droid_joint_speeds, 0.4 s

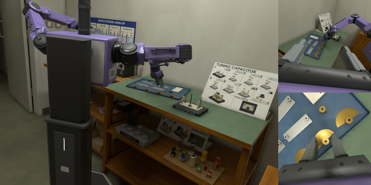R joints -60 105 -134 121 36 91 73, 473 -394 72, 27 -33 -91, -77 -64 0, 37. L joints 144 42 28 89 56 -82 102, 532 133 394, -3 -98 -19, -100 3 0, 94. Torso joints 755. Base. Camera -1029 -519 511, 93 17 -32, 21 -97 9

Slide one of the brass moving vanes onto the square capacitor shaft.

[-0.07, 0.04, -0.01, -0.03, -0.01, -0.08, 0.07, 0.61, 0.00, 0.00, 0.00, -0.01, 0.00, 0.00, 0.00, 0.00, 0.000, 0.000, 0.000, 0.000]
